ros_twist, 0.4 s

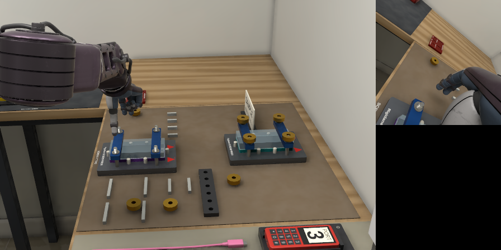R 410 -127 87, -1 2 -100, 58 82 1, 80, tips 13 -7 104, 20 85 105, 5 87 105, -8 34 55, -18 33 50. Base. Camera 191 -968 537, 36 80 -48, 91 -42 -2

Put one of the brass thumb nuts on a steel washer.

twist: {linear: {x: 0.063, y: 0.130, z: -0.009}, angular: {x: -0.02, y: -0.02, z: 0.58}}
gripper: {position: 0.041}
thumb: {thumb_x: 0.001, thumb_y: 0.016, thumb_z: 0.002}
index: {index_x: 0.000, index_y: -0.014, index_z: 0.000}
middle: {middle_x: 0.000, middle_y: -0.030, middle_z: 0.000}
ring: {ring_x: 0.000, ring_y: 0.000, ring_z: 0.000}
little: {little_x: 0.000, little_y: 0.000, little_z: 0.000}
cmd_vel: {linear: {x: 0.000, y: 0.000}, angular: {z: 0.000}}
